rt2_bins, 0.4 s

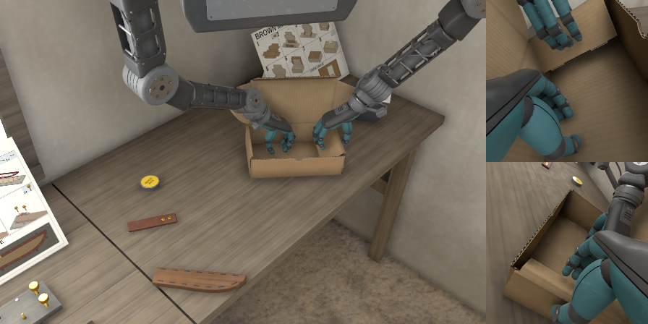R 153 -278 64, -1 0 -100, 16 99 0, 45, tips 15 18 124, 21 76 125, 4 80 125, -13 81 121. L 221 -129 16, 1 0 -100, -14 99 0, 29, tips 16 -27 123, 21 -68 124, 4 -74 124, -11 -74 121. Base. Camera -913 240 966, 74 -17 -65, -21 -98 1

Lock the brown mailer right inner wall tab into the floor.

0 128 126 114 115 130 127 147 127 116 130 128 132 129 128 125 128 128 124 128 128 128 128 128 128 128 150 128 128 128 128 128 128 128 128 128 128 128 128 128 128 128
